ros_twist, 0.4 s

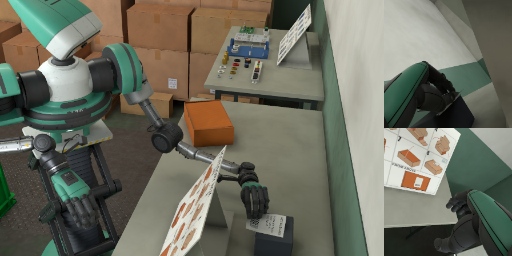R 482 -120 182, 12 3 -99, 96 25 12, 68, tips 15 6 124, 21 88 125, 4 88 126, -12 89 121, -27 90 109. L 643 341 93, 75 -45 -48, -41 24 -88, 0, tips 15 -42 124, 22 -53 125, 4 -53 124, -13 -50 121, -28 -51 110. Base. Camera 1427 -385 993, -73 47 -49, 53 84 2

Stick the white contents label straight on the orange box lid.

right_twist: {linear: {x: 0.000, y: 0.000, z: 0.000}, angular: {x: 0.00, y: 0.00, z: 0.00}}
right_gripper: {position: 0.068}
right_thumb: {thumb_x: 0.000, thumb_y: 0.000, thumb_z: 0.000}
right_index: {index_x: 0.000, index_y: 0.000, index_z: 0.000}
right_middle: {middle_x: 0.000, middle_y: 0.000, middle_z: 0.000}
right_ring: {ring_x: 0.000, ring_y: 0.000, ring_z: 0.000}
right_little: {little_x: 0.000, little_y: 0.000, little_z: 0.000}
left_twist: {linear: {x: 0.026, y: 0.026, z: 0.091}, angular: {x: 0.00, y: 0.00, z: 0.00}}
left_gripper: {position: 0.000}
left_thumb: {thumb_x: 0.000, thumb_y: 0.000, thumb_z: 0.000}
left_index: {index_x: 0.000, index_y: 0.000, index_z: 0.000}
left_middle: {middle_x: 0.000, middle_y: 0.000, middle_z: 0.000}
left_ring: {ring_x: 0.000, ring_y: 0.000, ring_z: 0.000}
left_little: {little_x: 0.000, little_y: 0.000, little_z: 0.000}
cmd_vel: {linear: {x: 0.000, y: 0.000}, angular: {z: 0.000}}
